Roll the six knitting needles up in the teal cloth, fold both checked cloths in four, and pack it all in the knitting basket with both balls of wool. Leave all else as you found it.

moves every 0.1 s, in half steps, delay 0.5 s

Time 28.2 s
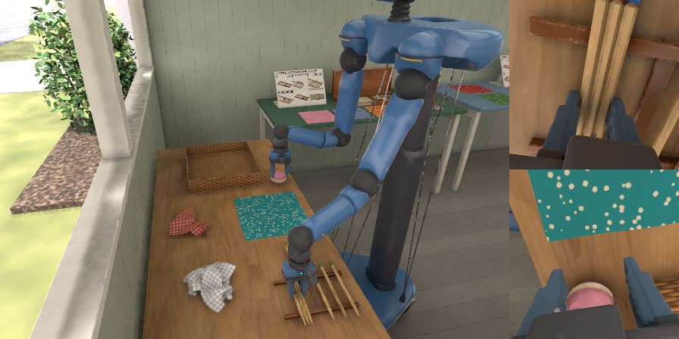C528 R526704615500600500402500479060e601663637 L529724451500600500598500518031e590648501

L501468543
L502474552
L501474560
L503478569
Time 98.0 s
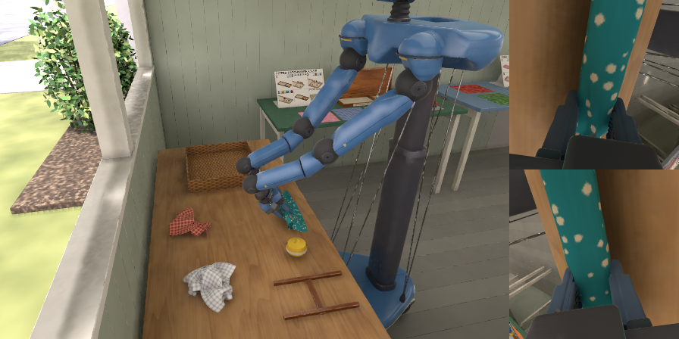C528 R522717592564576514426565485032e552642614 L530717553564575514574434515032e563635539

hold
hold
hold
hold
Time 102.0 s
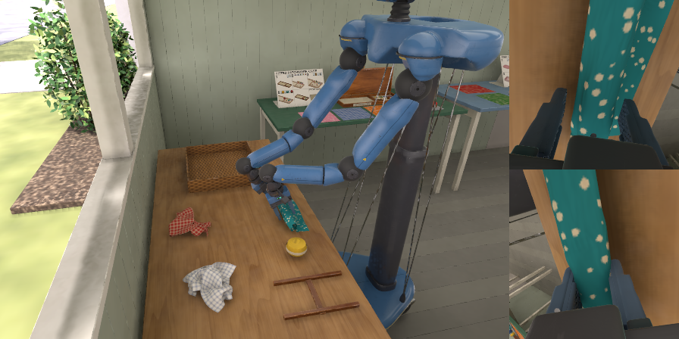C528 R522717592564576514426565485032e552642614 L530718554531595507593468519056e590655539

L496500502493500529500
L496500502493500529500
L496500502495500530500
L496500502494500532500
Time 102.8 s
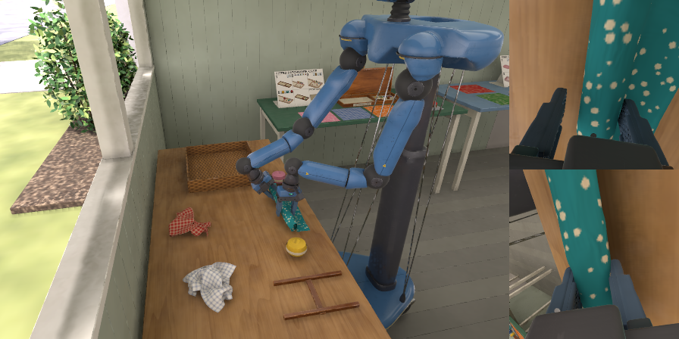C528 R522717592564576514426565486032e552642614 L528719556485599496597516520056e614662537

L496498502495500530500
L498498503494500527500
L497498501494500525500
L497498501495500523500
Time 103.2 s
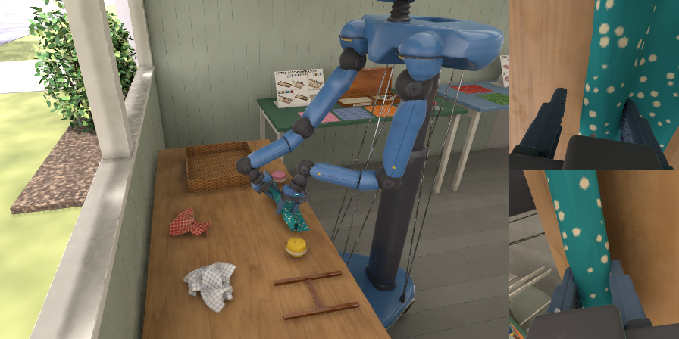C528 R522717592564576514426565486032e552642614 L527719557461592491590540518056e625663534

L499498502497500519500
L501498503497502515500
L500500500498500511500
L500500500
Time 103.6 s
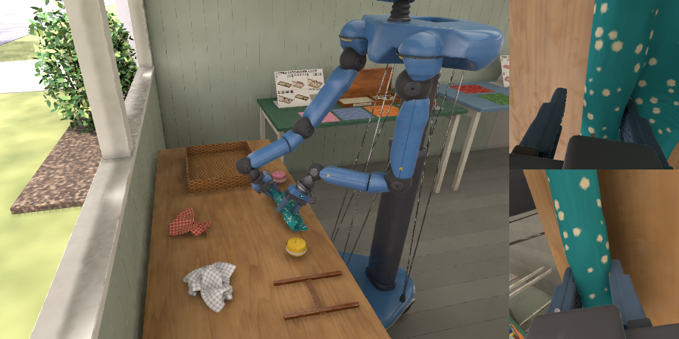C528 R522717592564576514426565485032e552642614 L526719557441580487578560516056e633663531

hold
hold
hold
hold
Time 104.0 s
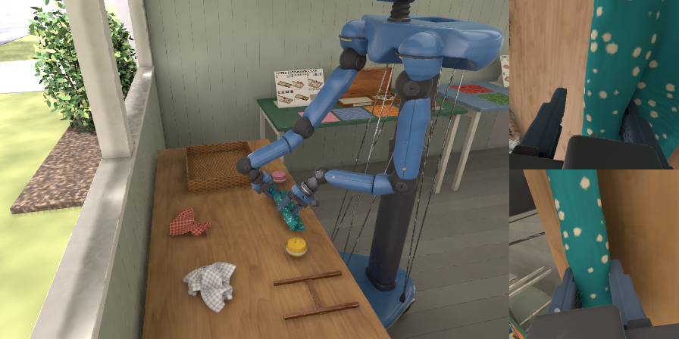C528 R522717592564576514426565485032e552642614 L526718558430570485569571514056e636663529

hold
hold
hold
hold
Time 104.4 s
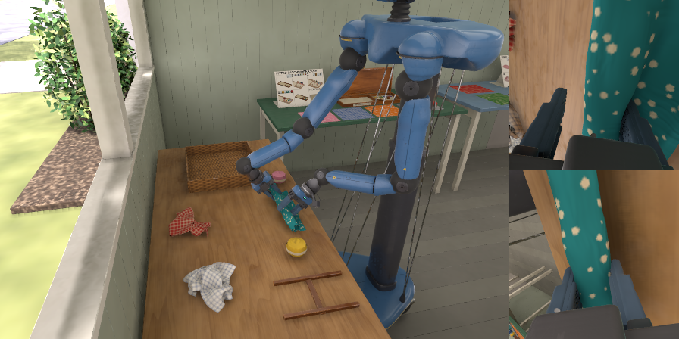C528 R522717592564576514426565486032e552642614 L526718558429568485567573514056e637663529

hold
hold
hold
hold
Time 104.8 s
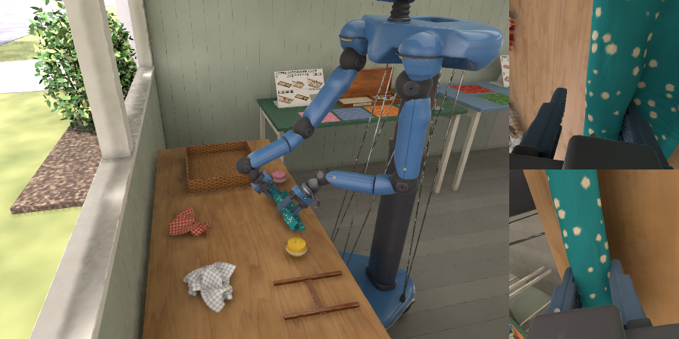C528 R522717592564576514426565486032e552642614 L526718558429568485567573514056e637663529

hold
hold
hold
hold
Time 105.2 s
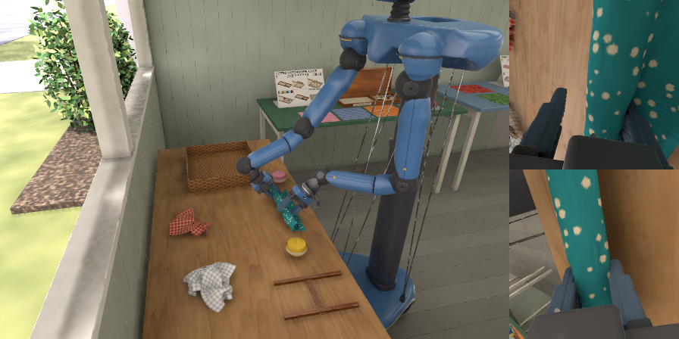C528 R522717592564576514426565486032e552642614 L526718558429568485567573514056e637663529

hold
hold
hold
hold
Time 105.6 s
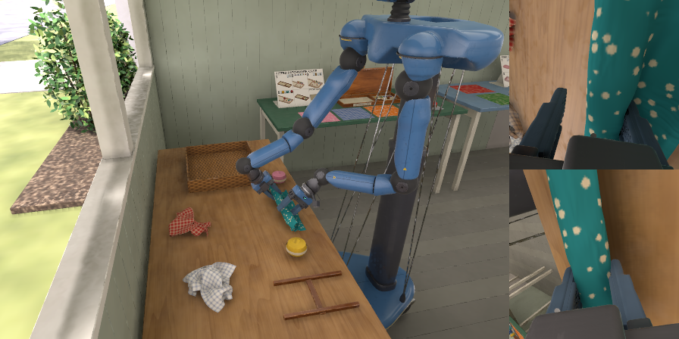C528 R522717592564576514426565486032e552642614 L526718558429568485567573514056e637663529

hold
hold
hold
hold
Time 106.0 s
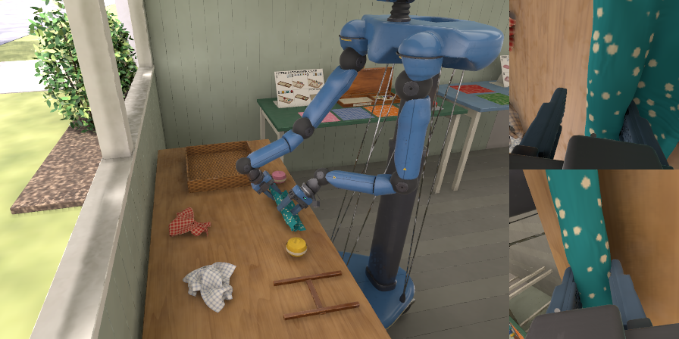C528 R522717592564576514426565486032e552642614 L526718558429568485567573514056e636663529

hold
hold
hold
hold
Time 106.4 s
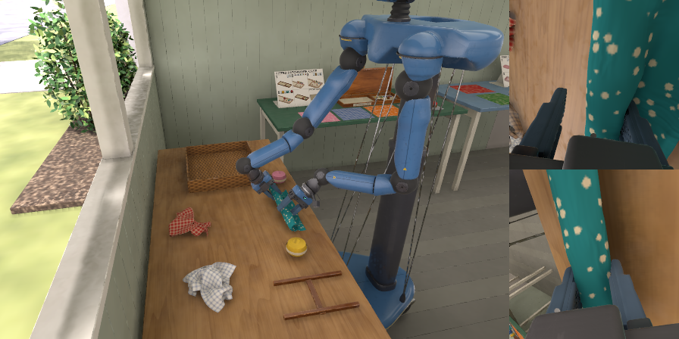C528 R522717592564576514426565486032e552642614 L526718558429568485567573514056e637663529

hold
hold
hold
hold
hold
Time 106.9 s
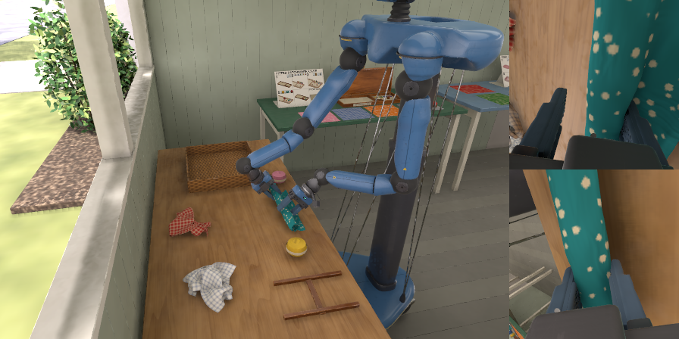C528 R522717592564576514426565486032e552642614 L526718558429568485567573514056e637663529

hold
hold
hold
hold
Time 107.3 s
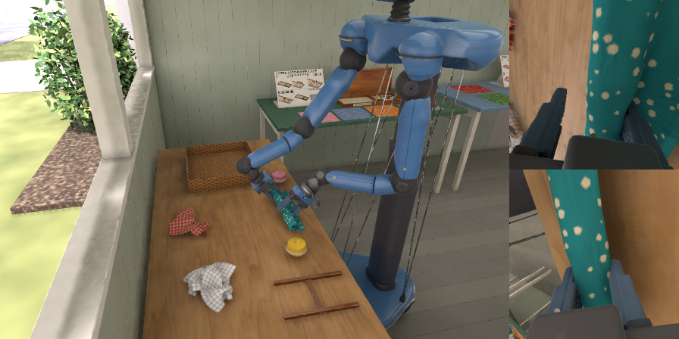C528 R522717592564576514426565486032e552642614 L526718558429568485567573514056e637663529

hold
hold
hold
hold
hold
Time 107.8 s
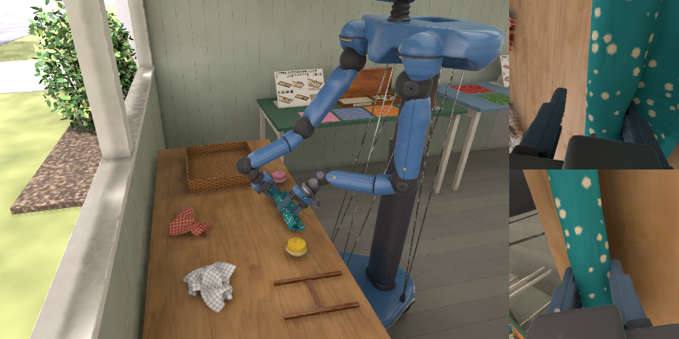C528 R522717592564576514426565486032e552642614 L526718558429568485567573514056e637663529

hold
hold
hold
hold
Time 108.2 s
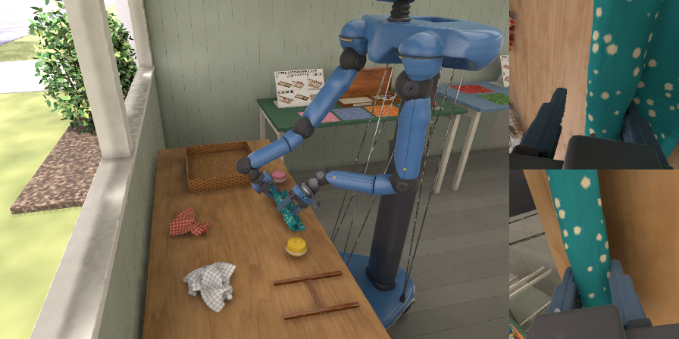C528 R522717592564576514426565486032e552642614 L526718558429568485567573514056e637663529

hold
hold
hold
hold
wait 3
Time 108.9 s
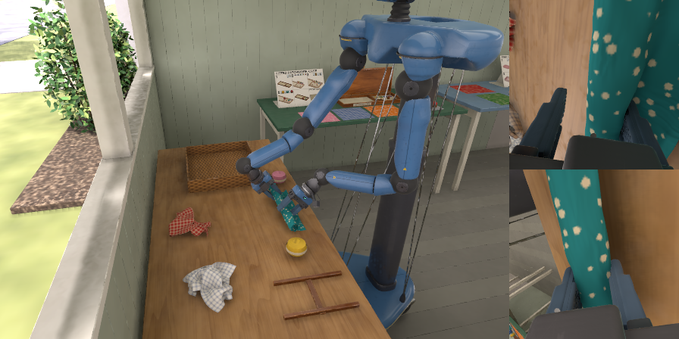C528 R522717592564576514426565486032e552642614 L526718558429568485567573514056e637663529

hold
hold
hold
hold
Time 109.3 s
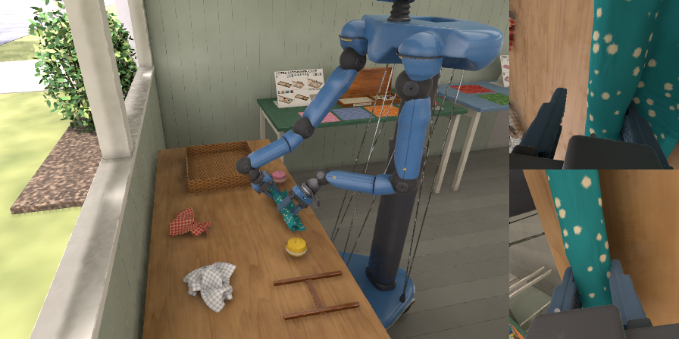C528 R522717592564576514426565486032e552642614 L526718558429568485567573514056e637663529

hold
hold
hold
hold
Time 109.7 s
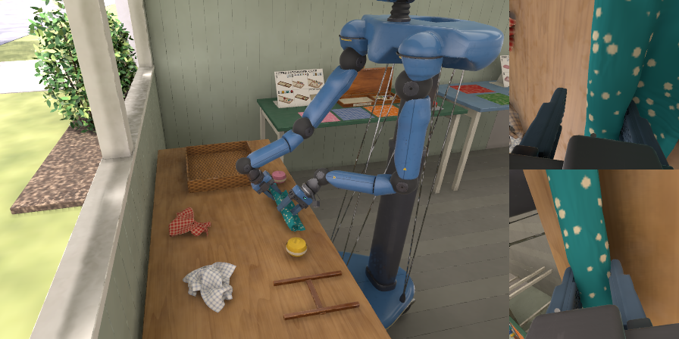C528 R522717592564576514426565486032e552642614 L526718558429568485567573514056e637663529

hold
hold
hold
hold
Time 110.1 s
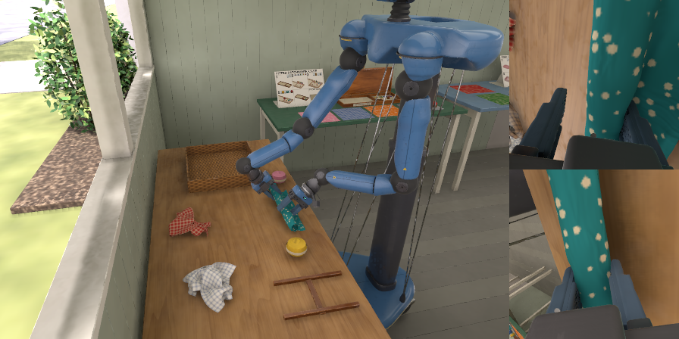C528 R522717592564576514426565486032e552642614 L526718558429568485567573514056e637663529

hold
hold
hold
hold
L498500499
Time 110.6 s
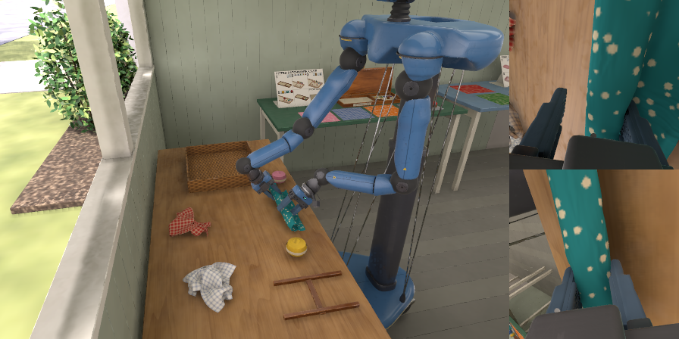C528 R522717592564576514426565486032e552642614 L526718558429568485567573514056e637663529

L496502500
L496502500
L497502498
hold
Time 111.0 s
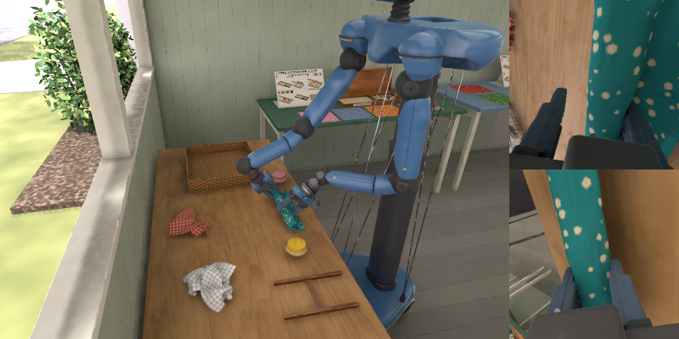C528 R522717592564576514426565486032e552642614 L526718558429568485567573514056e637663529

hold
L500500500500500500497
hold
hold
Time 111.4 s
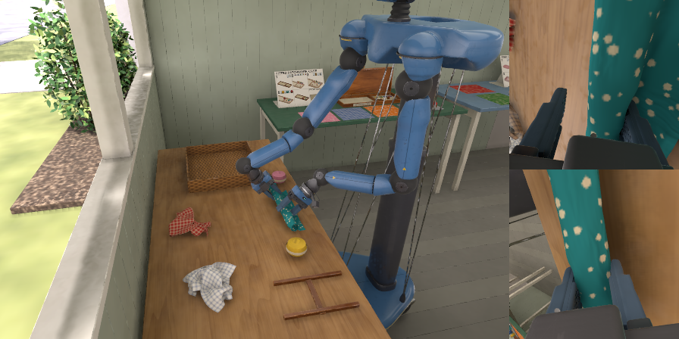C528 R522717592564576514426565486032e552642614 L525719557429568484567573514056e636663529

hold
L500498500500500500497
hold
L500500500499500502497
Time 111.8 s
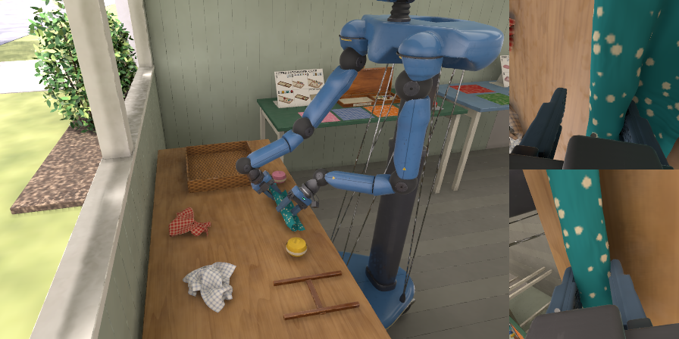C528 R522717592564576514426565486032e552642614 L525719557429568485567573514056e636663529

hold
L500500500500500500497
hold
L499498502500500500497
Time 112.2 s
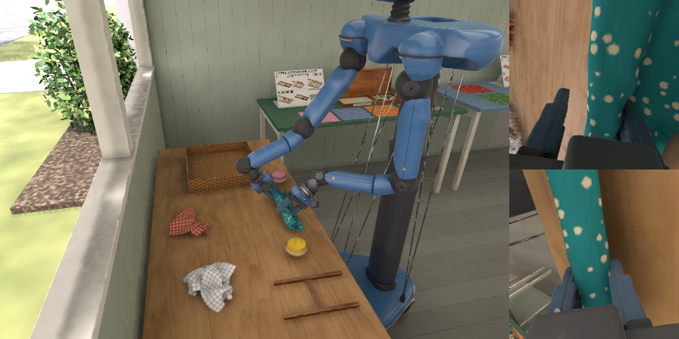C528 R522717592564576514426565486032e552642614 L525719557429569484567573514051e636663529

R500500500500498500500
L500498500500500500497
hold
L500500500500500500497
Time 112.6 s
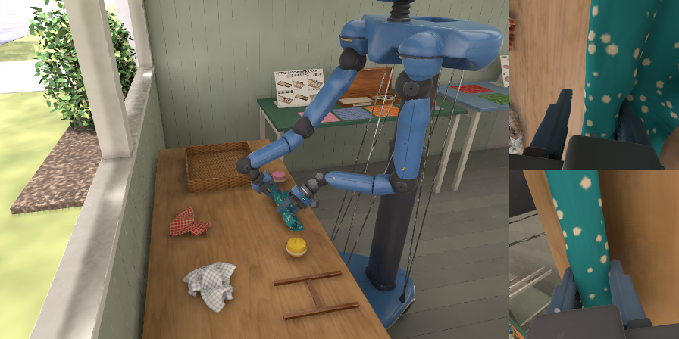C528 R522717592564576514426565486032e552642614 L525719557429568484567573513045e636663529

hold
L500500500500500500497
hold
L500498500500500500497
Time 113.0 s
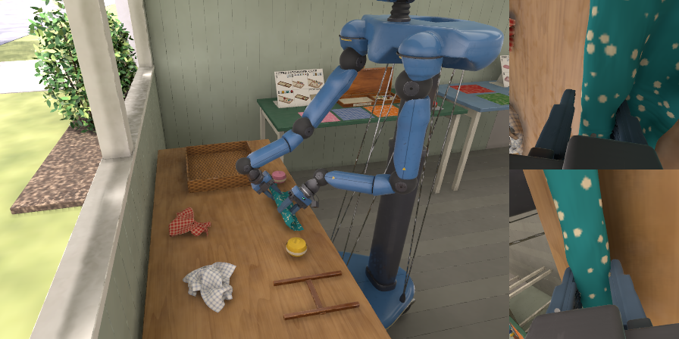C528 R522717592564576514426565485032e552642614 L525719557429568484567573513039e636663529

hold
L500500500500500500497
hold
L498500499500500500497
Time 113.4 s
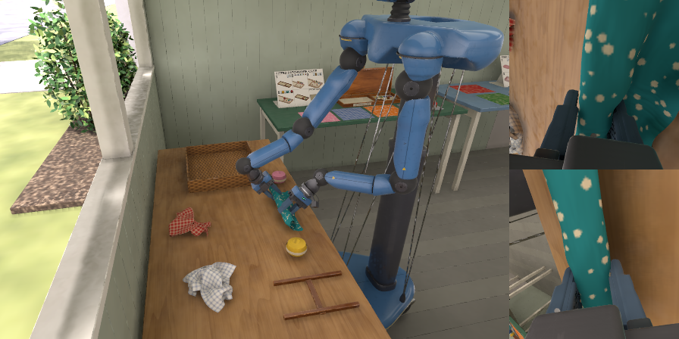C528 R522717592564576514426565485032e552642614 L525719557429568484567573513033e636663529

hold
L500498500502500501497
hold
hold
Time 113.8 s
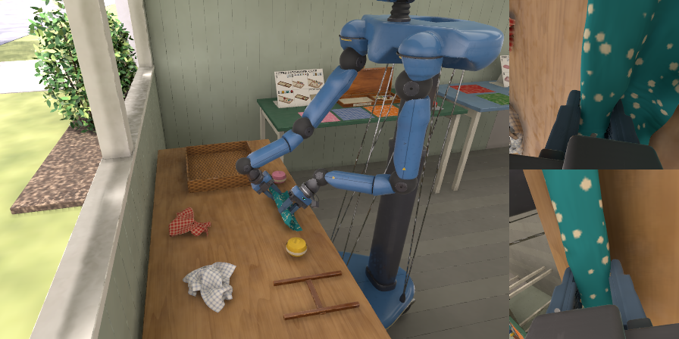C528 R522717592564576514426565486032e552642614 L525719557429568484567573513028e636663529

L499500502500500500500
hold
hold
hold
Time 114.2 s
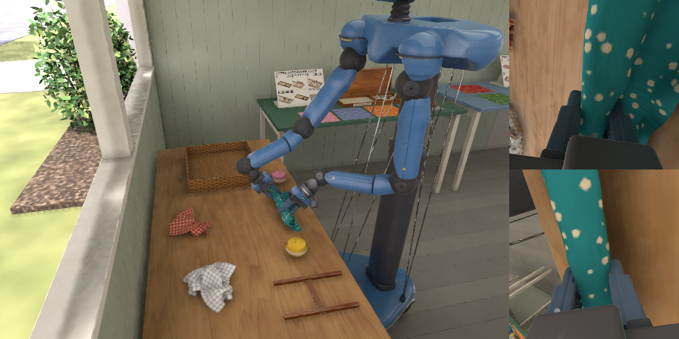C528 R522717592564576514426565486032e552642614 L525719557429568484567573513027e636663529

hold
R503498499
hold
hold
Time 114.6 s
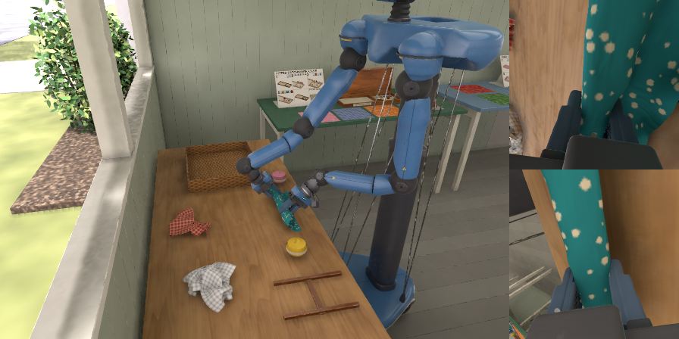C528 R522717592564576514426565486032e552642614 L525719557429568484567573513027e636663529

hold
hold
hold
hold
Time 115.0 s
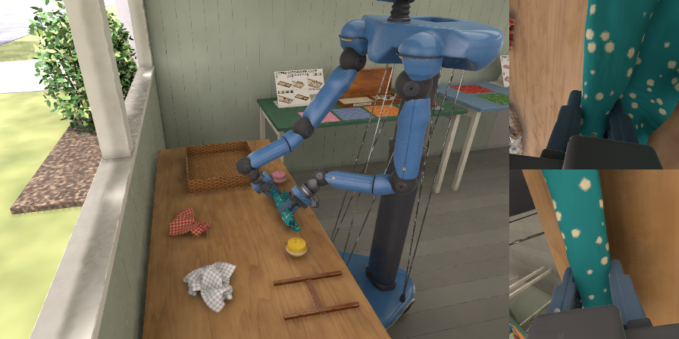C528 R522717592564576514425565486032e552642614 L525719557429569484567573513027e636663529

hold
hold
hold
hold
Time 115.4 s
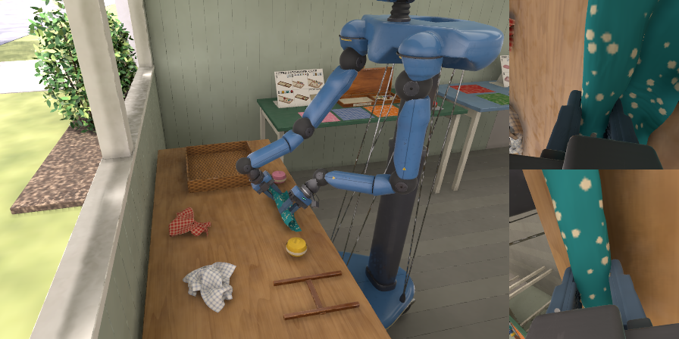C528 R522717592564576514425565486032e552642614 L525719557429569484567573513027e636663529

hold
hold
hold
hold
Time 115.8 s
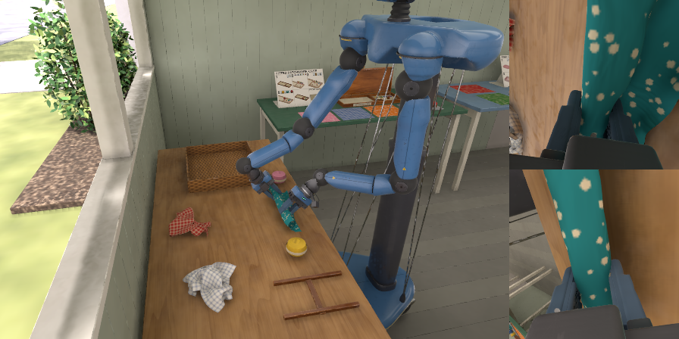C528 R522717592564576514425565486032e552642614 L525719557429569484567573513027e636663529

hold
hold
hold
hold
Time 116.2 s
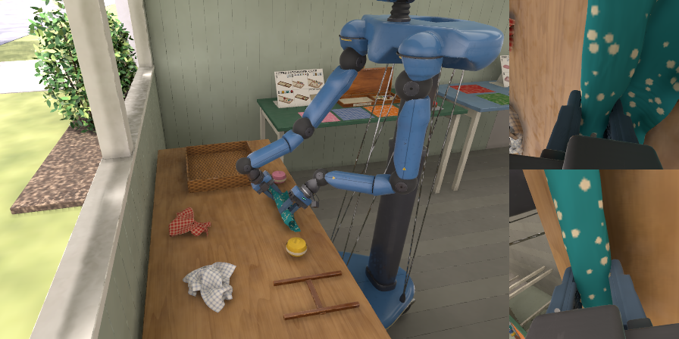C528 R522717592564576514425565486032e552642614 L525719557429568484567573513027e636663529

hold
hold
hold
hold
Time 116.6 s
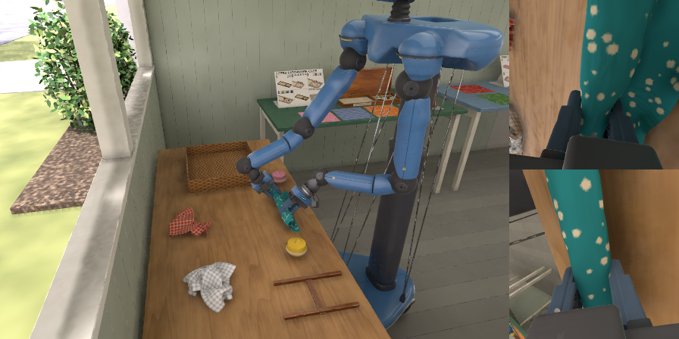C528 R522717592564576514425565486032e552642614 L525719557429569484567573513027e636663529

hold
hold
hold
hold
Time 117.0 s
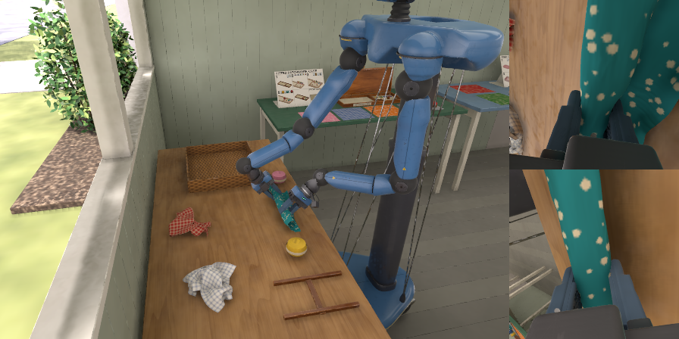C528 R522717592564576514425565486032e552642614 L525719557429569484567573513027e636663529

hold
R501500498498498499524 L497500501500500500497
hold
L499498502502500501500
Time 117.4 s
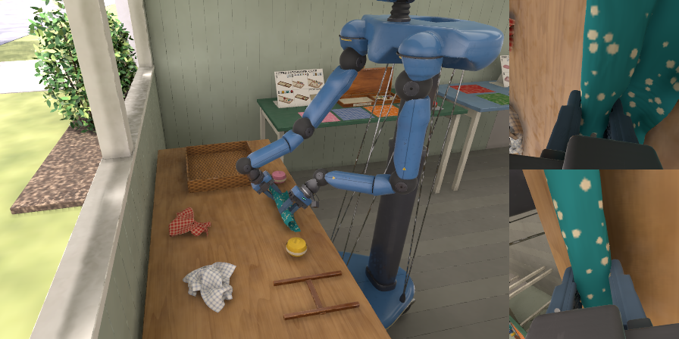C528 R522717592564576514425565486032e552642614 L525719557429568484567573513027e636663529

L499498502502500501497
L501500498500500500497
L501500498500500500497
hold
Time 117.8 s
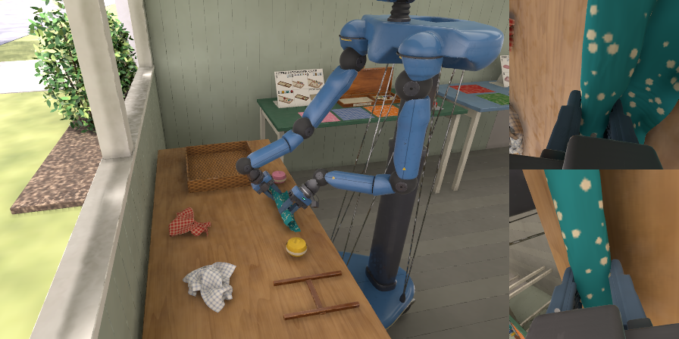C528 R522717592564576514426565486032e552642614 L525719557429569484567573513027e636663529

L500498500500500500497
hold
hold
L502500501
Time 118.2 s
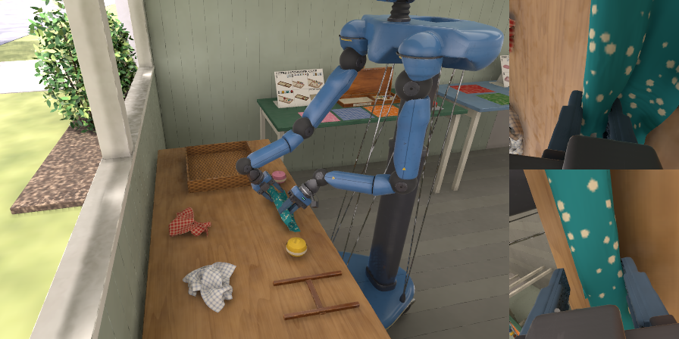C528 R522717592564576514426565485056e552642614 L525719557429568485567573513025e636663529

R500500500498500506500 L502500501500500496500
R500502500497500512500 L503502499503500488500
R502502501496500517500 L502500501504500483500
R502502501497500519500 L502500501504500479500
R502504501496500524500 L502500501506498475500
R500504500494500527500 L504502500506498473500
R500502500493500529500 L504502500507500471497
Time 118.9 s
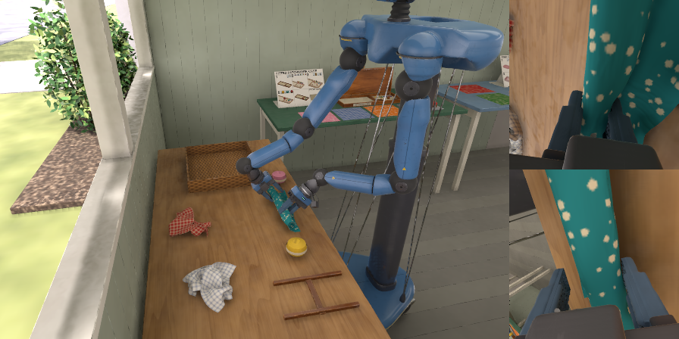C528 R522717592562577514425564484056e553643615 L525719557430570485568572513025e636663530

R498502499494500532500 L504500500506500468500
R498504499493500533500 L506500502507500467500
R500504500493500533500 L506500502507500467500
R500502500493500533500 L504500500507500467500
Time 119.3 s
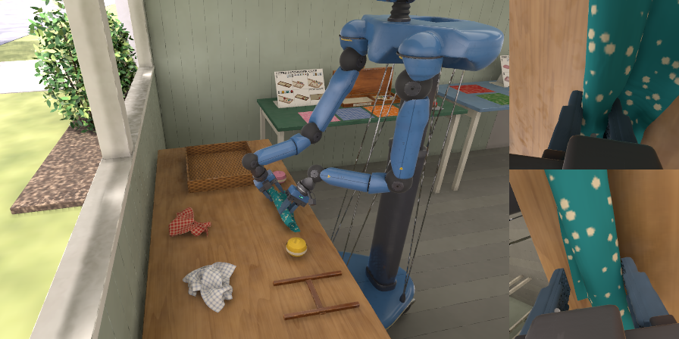C528 R522718592550586511416551483056e564651619 L525719557442580487579560516025e632663532

R497500501493500533500 L505500503507500467500
R496500500492500531500 L506498502507500467500
R497500498493500529500 L504498500506500468500
R497500498495500530500 L504498500505500470500
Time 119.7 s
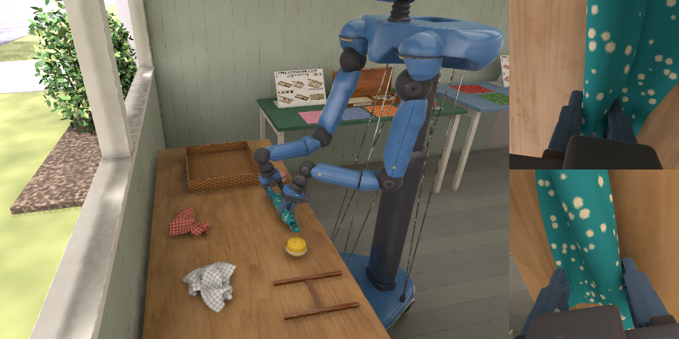C528 R522719592527596506406528481056e577658624 L526720558463592492591538518025e623663535

R496500500494500532500 L504498500507500471500
R497500498491500532500 L504498500508500469500
R497500498493500533500 L504498500507500467500
R497500498493500533500 L505498503507500464500
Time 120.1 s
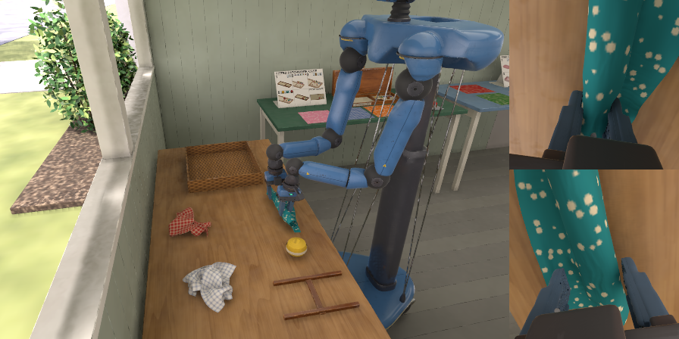C528 R521719592502600501402502480056e590662630 L527720558487599498597513520025e612662538

R495500497492500535500 L503496502508500465500
R495500497492500535500 L503496499507500467500
R498500496493500533500 L504496500506500468500
R496500495494500532500 L506496502508502469500
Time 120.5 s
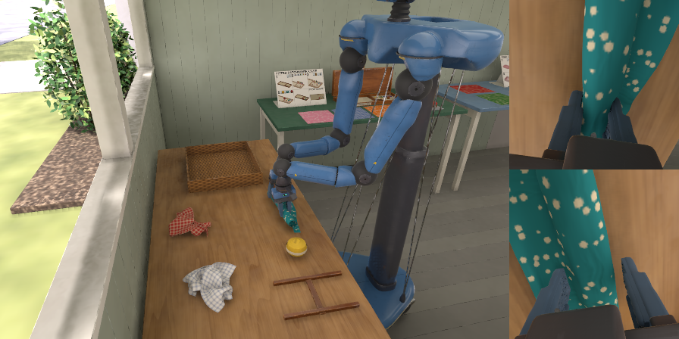C528 R520719592479598495404478480056e601663636 L528720558511599503597489520025e600659539

R496500495493500529500 L503496502507502471500
R498500496493500526500 L503496502506502473500
R497500498495500523500 L502496501505502477500
R496500500497500519500 L502496501505502484500
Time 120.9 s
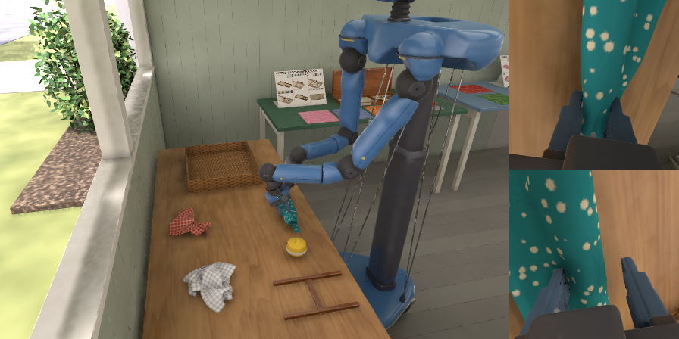C528 R519719591454588490414453482056e612663643 L529720558537593508591462519025e585652540

R496502500499500513500 L504494500505504489500
R498500499498500506500 L503496499502502494500
hold
hold
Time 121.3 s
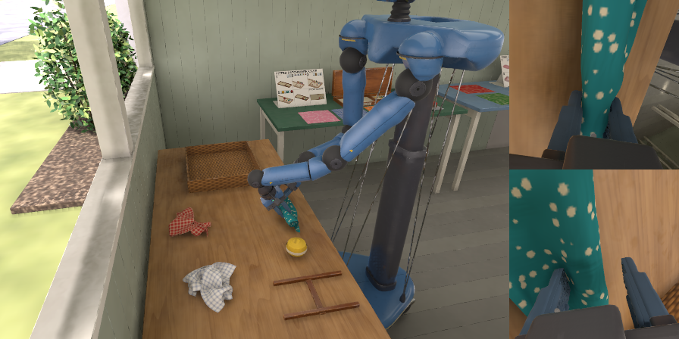C528 R519719590436575486426434485056e618662648 L530719559556582512580442517026e570642541

hold
hold
hold
hold
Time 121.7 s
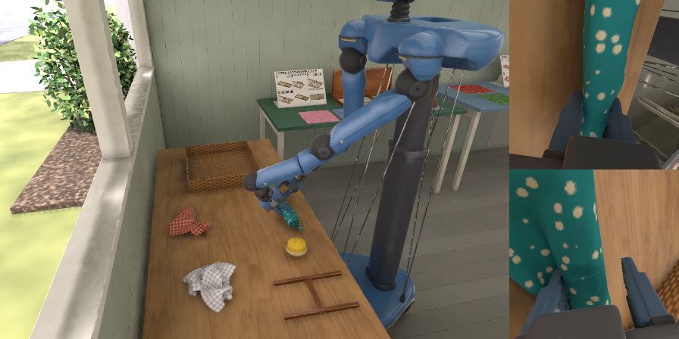C528 R518719590429569484433427486056e619662650 L530718559564576514574435515025e560632542

R498500499
R497500498499500502497
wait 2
R500500500500500500497
R500500500500500500497
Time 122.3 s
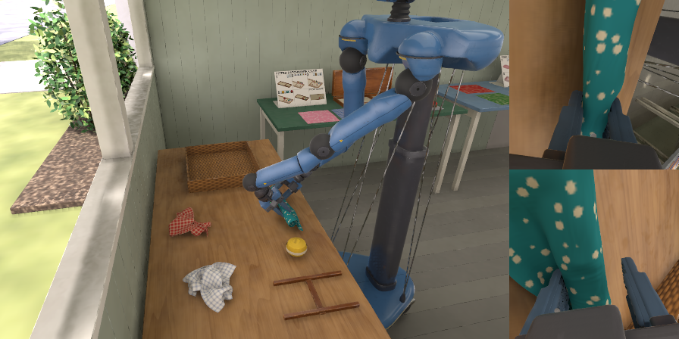C528 R518719590429568484433427486056e619662650 L530718559564576514574435515025e560631542

L503500499501502498500
R500498500500500500497
L500498500
R500500500500500500497
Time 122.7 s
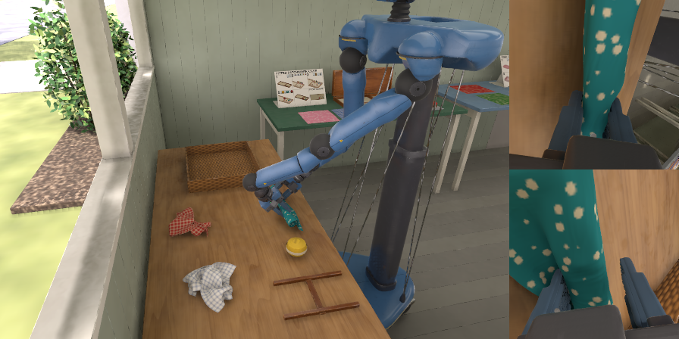C528 R518719590428568484433427487052e619662650 L530718559564576514574435515025e560631542

hold
R498500499500500500497
hold
R500498500500500500497
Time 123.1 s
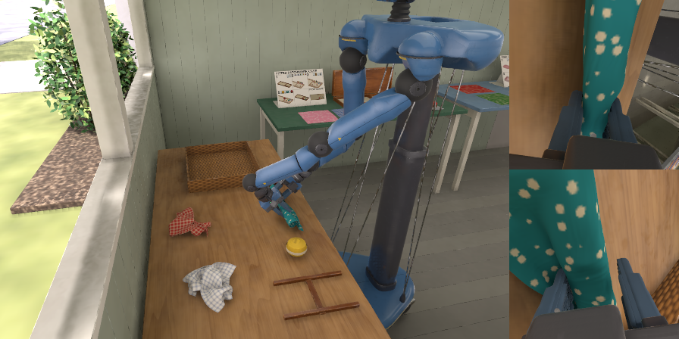C528 R518719590429568484433427487047e619662650 L530719558564575514574434515025e558629542

hold
R500500500500500500497
Le516518498
R500498500499500502497 Le516518498
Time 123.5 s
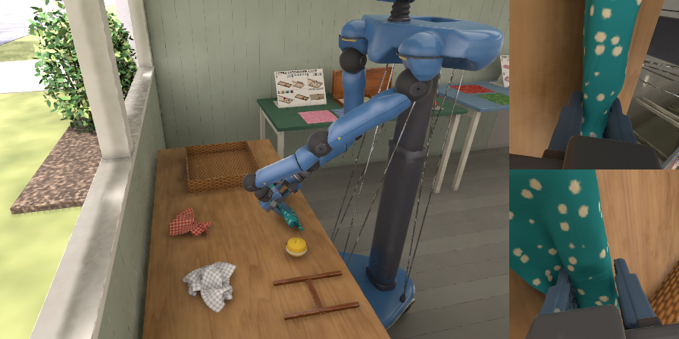C528 R518719590429568484433427486042e619662650 L530718558564575514574434515025e558628542

R500498500 Le506504499
R498498499500502500497 Le500496500
R498500499500502500500 Le500498500
R498498499499500502497 Le503500499
